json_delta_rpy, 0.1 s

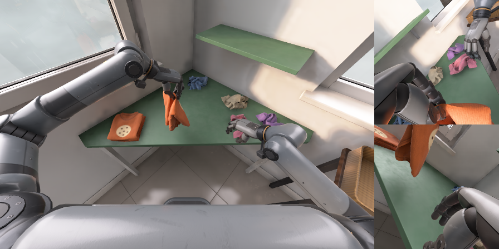R 419 -221 894, 16 12 -98, 80 56 20, 39, tips 17 19 124, 26 75 125, 6 75 125, -15 75 121. L 526 45 1045, 4 -13 -99, -34 93 -13, 0, tips 16 -34 124, 24 -50 125, 6 -51 125, -13 -48 121. Base. Head 0 54. Camera 116 0 1403, 59 0 -81, 0 -100 0

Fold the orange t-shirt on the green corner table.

{"base": {"forward": 0.4, "left": 0.0, "turn_left": 0.0}}
